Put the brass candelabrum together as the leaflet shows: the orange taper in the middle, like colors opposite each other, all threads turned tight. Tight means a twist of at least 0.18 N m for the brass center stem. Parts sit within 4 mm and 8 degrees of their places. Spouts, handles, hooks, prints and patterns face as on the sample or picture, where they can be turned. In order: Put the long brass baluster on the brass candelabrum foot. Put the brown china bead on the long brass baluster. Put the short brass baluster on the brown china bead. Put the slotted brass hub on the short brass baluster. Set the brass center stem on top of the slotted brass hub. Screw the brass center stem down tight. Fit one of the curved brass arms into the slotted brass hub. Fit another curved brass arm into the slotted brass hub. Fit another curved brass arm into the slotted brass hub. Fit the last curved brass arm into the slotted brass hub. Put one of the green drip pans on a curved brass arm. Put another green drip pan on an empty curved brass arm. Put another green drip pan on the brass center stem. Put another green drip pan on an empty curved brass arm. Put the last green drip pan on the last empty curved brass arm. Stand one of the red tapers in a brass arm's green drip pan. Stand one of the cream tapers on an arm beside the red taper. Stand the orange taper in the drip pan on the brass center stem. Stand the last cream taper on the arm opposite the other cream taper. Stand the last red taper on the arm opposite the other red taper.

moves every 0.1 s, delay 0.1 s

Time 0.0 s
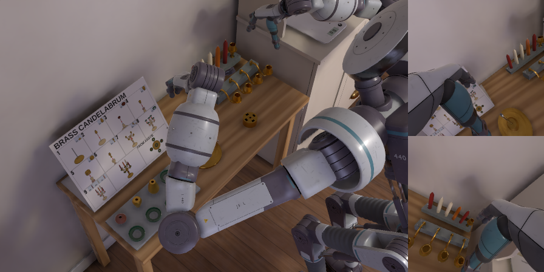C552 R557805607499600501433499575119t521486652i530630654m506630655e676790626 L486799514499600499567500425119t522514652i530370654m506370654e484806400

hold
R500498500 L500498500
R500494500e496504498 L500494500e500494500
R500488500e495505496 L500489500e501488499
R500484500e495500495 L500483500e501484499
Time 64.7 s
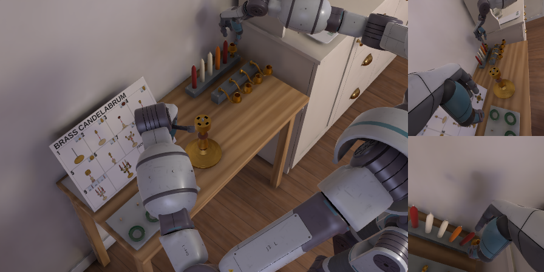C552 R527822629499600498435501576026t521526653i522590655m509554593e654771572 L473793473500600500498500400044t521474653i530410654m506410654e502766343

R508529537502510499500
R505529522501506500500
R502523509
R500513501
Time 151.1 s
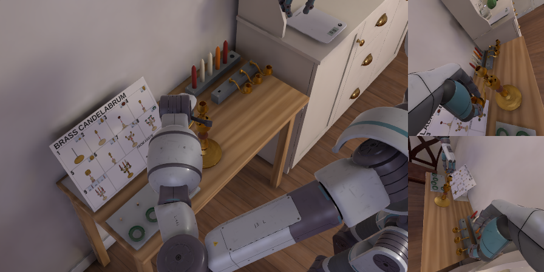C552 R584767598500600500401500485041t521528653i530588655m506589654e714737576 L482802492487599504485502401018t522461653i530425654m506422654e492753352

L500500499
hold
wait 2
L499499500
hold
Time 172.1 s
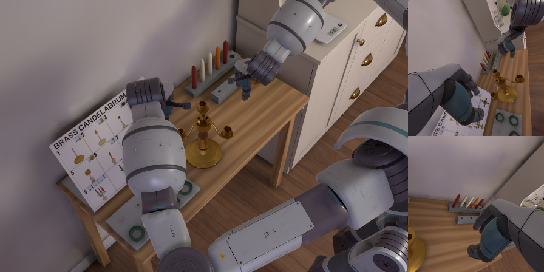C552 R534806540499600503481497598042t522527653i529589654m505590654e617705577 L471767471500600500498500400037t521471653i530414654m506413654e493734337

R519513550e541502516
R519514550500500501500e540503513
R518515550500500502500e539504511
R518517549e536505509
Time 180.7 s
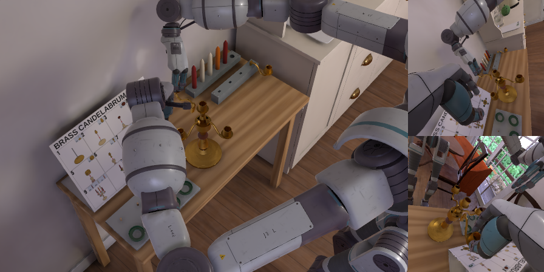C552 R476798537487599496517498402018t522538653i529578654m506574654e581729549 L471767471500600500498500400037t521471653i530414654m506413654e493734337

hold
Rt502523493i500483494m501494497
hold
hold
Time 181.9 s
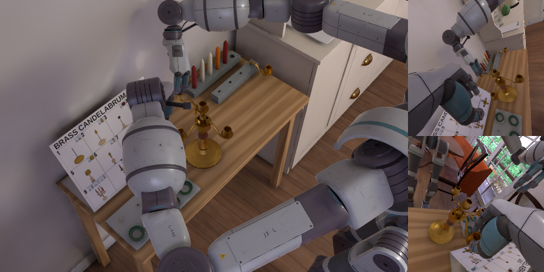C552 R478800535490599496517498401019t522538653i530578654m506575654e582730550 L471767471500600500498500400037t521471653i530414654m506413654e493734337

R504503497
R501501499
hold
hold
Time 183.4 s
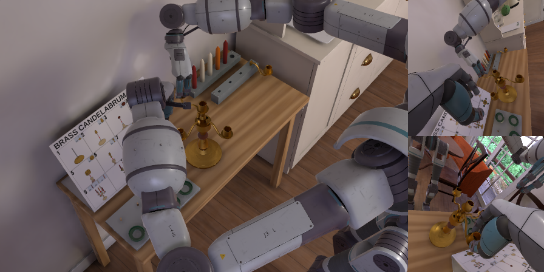C552 R480801534492600496516497401019t521538653i530578654m506575654e583731551 L471767471500600500498500400037t521471653i530414654m506413654e493734337

R501503501
R502503501500500499500
R501503501500500498500
R498502500501500497500
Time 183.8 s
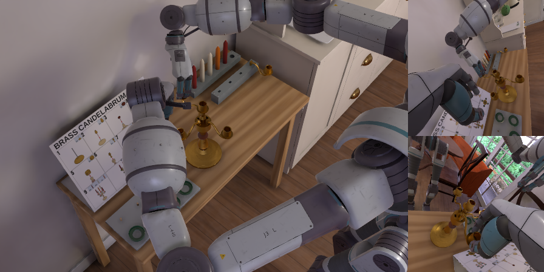C552 R480803534492600496516497401019t521538653i530578654m506575654e583732551 L471767471500600500498500400037t521471653i530414654m506413654e493734337

R497503499502500496500
R496503498502500496500
R497503498501500497500
R497502499501500497500t504523493
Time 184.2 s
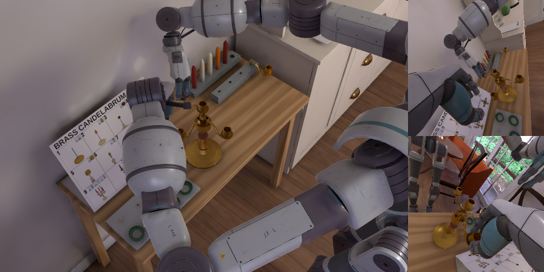C552 R480804534497600497515498401019t521537653i530578654m506575654e579732546 L471767471500600500498500400037t521471653i530414654m506413654e493734337

R497503499501500497500
R497503499502500497500t504517495i500487496m500496499
R496503499502500497500t503515496i500488496
R497502498501499497500t503517495i499487496
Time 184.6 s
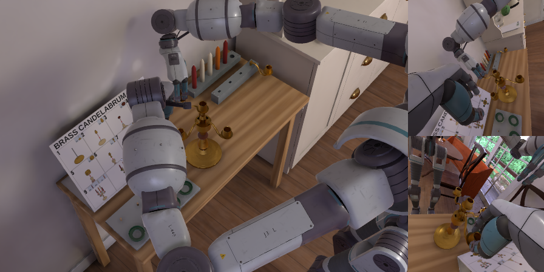C552 R478805533503600498515498401019t521537653i530577654m506575654e574732540 L471767471500600500498500400037t521471653i530414654m506413654e492734337

R498502498501500498500t502516495i499488496
Rt503518495
Rt504520494i500486495
Rt504523493i499485495m501495498
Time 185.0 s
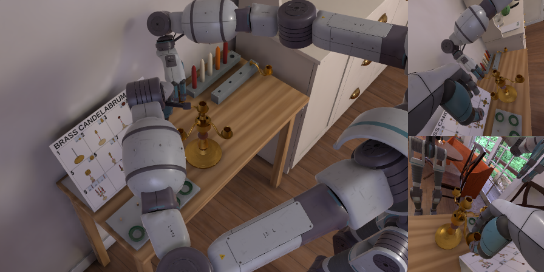C552 R478806533506600500515499401019t521537653i530577654m506575654e571733535 L471767471500600500498500400037t521471653i530414654m506413654e493734337

Rt504524492i499484494
R500496500
R499488500t504518495i500488496m500497498
R499484502500500503500t503516496i500489497
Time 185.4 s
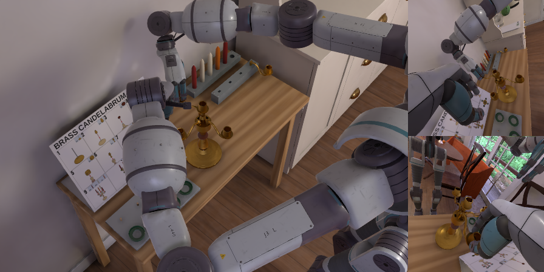C552 R478806533506600500515499401019t521537653i530577654m506575654e571732536 L471767471500600500498500400037t521471653i530414654m506413654e493735337

R500486504499501507500m500497499e518490527
R501492507498502511500t503517495i499487496e527494536
R501496510498502515500t503519494i499485495m500495498e533500538
R500497509498502515500t503522493i499483494m500494498e531503532
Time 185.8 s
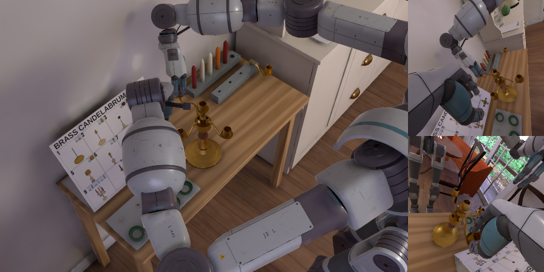C552 R477800534496600499514500401019t522537653i530578654m506576654e578729546 L471767471500600500498500400037t521471653i530414654m506413654e492735337

R500498506498502511500t503523493i499482494e522503521
R500500502498501506500e513504512
R499500500
hold
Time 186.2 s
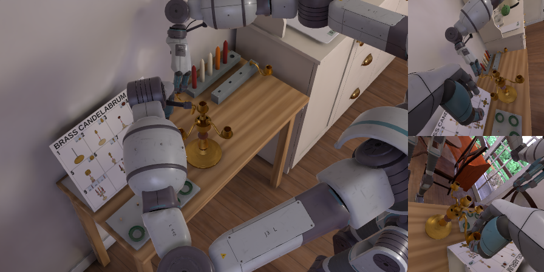C552 R476799537480598498512500401018t522538653i530578654m505575654e588730556 L471767471500600500498500400037t521471653i530414654m506413654e493734337

hold
hold
hold
R502501499500499499500
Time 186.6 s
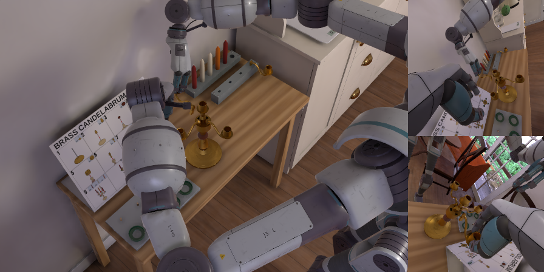C552 R476799537480598497512500401018t522538653i530578654m505575654e588730556 L471767471500600500498500400037t521471653i530414654m506413654e492734337

R504501497499499497500
R506502495499498495500
R507503494499498494500
R506503495499498496500
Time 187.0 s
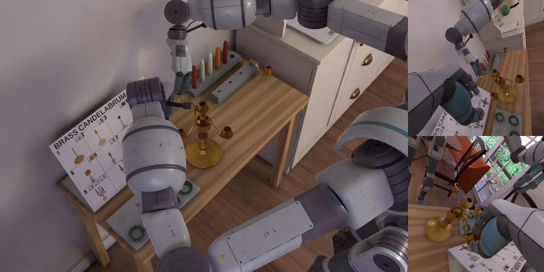C552 R478800536484599496514498401018t522538653i530578654m505575654e587730555 L471767471500600500498500400037t521471653i530414654m506413654e493734337

R505503496499499498500
R503502497
hold
hold
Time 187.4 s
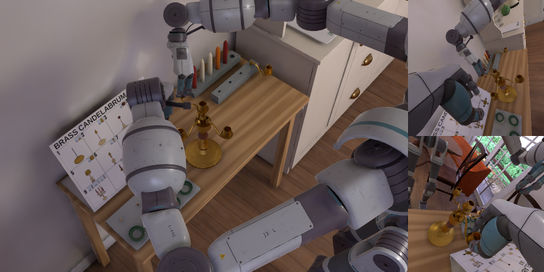C552 R480801534488599495515497401018t522538653i530578654m505575654e587731554 L471767471500600500498500400037t521471653i530414654m506413654e492734337

hold
R499500500500500499500
R499502499
R499503499500500499500
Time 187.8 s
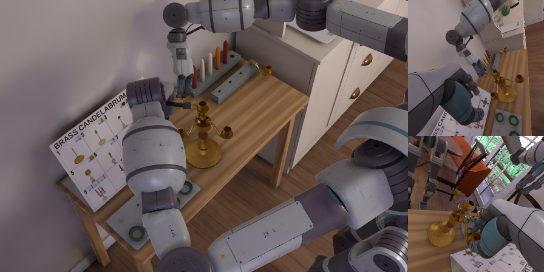C552 R480801534488599495515496401018t522538653i530578654m505575654e586731554 L471767471500600500498500400037t521471653i530414654m506413654e493734337

R501503500
R501503501501500498500
R501503502501500497500
R499503500501500497500
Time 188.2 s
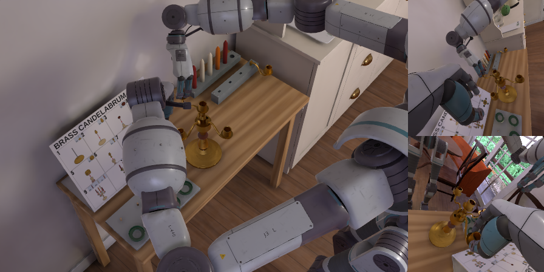C552 R480803534491599495515497401018t522538653i530578654m505575654e585732552 L471767471500600500498500400037t521471653i530414654m506413654e492734337

R497503499501500497500
R496503498501500496500
R496503499502500496500
R496503498502500496500
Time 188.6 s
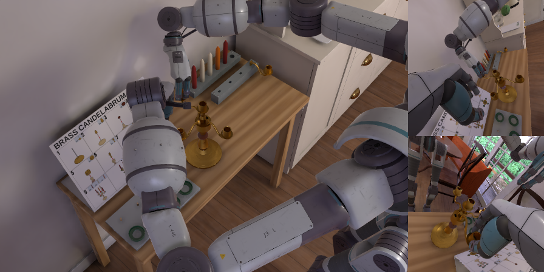C552 R479804534496600496515497401018t522538653i530578654m505575654e581732548 L471767471500600500498500400037t521471653i530414654m506413654e493734337

R496502498502500496500
R497503498501499497500
R497502499501500497500
R498502499501500497500
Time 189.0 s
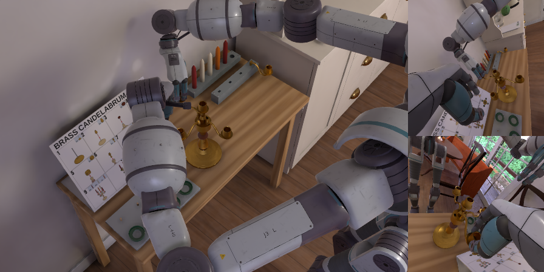C552 R478806533501600498515498401018t522538653i530578654m505575654e575732542 L471767471500600500498500400037t521471653i530414654m506413654e492734337

hold
hold
hold
R500504500500500501500
